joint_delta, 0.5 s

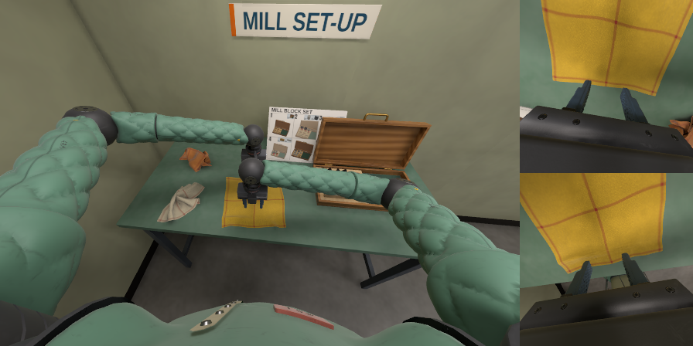R joints 57 26 -81 121 61 -99 90, 534 53 960, 0 0 -100, 1 -100 0, 55. L joints 83 33 -103 103 -100 75 73, 731 64 961, 0 0 -100, -1 100 0, 54. Torso joints 829. Base. Head 3 47. Camera 145 5 1587, 67 4 -74, 5 -100 0

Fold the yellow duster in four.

R477506463479459546458500 L462495488480464472533500 B500500500 E501499
